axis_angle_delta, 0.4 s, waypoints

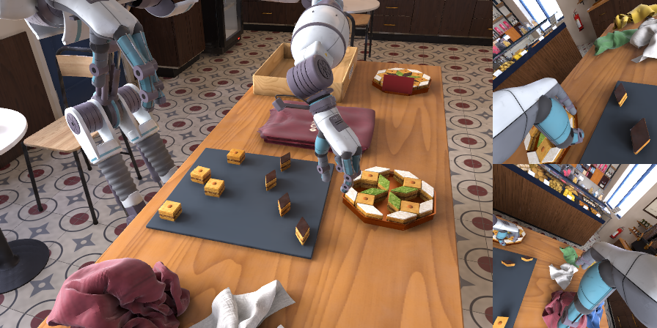R 573 -391 406, 0 0 -100, 100 0 0, 119, tips 21 -14 152, 30 130 154, 6 130 155. L 785 -15 81, 1 -1 -100, -97 25 -1, 21, tips 21 -29 153, 23 -87 155, 9 -54 93. Base. Camera 1122 -764 652, -53 65 -54, 79 61 -5

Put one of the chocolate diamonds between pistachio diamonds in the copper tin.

right position: 0.0 0.0 0.0; rotation: 0.08 -0.93 -0.36 0.1
left position: -9.3 -8.7 -1.0; rotation: -0.02 0.04 1.00 11.3; gripper: 1.9; thumb: 0.0 0.0 0.0; index: 0.0 0.0 0.0; middle: 0.0 0.0 0.0
base: 0.0 0.0 0.0
